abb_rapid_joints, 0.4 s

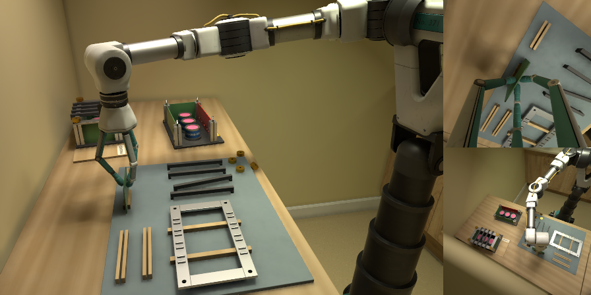R joints 80 26 -79 45 -101 87 24, 706 -197 72, 0 0 -100, -100 9 0, 9, tips 0 -10 200, 11 6 199, -9 6 200. Torso joints 424. Base. Camera 683 558 521, -26 -86 -44, -96 28 1
MoveAbsJ [79.6,25.6,-79.4,44.9,-101.2,87.2,23.6], vmax, fine, tool0;
g_MoveTo 9.3;
Set_thumb [0.0,-10.0,199.9];
Set_index [10.6,6.4,199.3];
Set_middle [-9.3,5.5,199.7];
Set_torso [423.7];
Set_base [0.0,0.0,0.0];

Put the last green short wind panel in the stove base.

MoveAbsJ [79.4,25.6,-79.4,44.8,-101.3,86.8,23.5], vmax, fine, tool0;
g_MoveTo 0.0;
Set_thumb [0.0,-7.0,199.2];
Set_index [4.2,2.3,199.6];
Set_middle [-7.5,4.0,199.0];
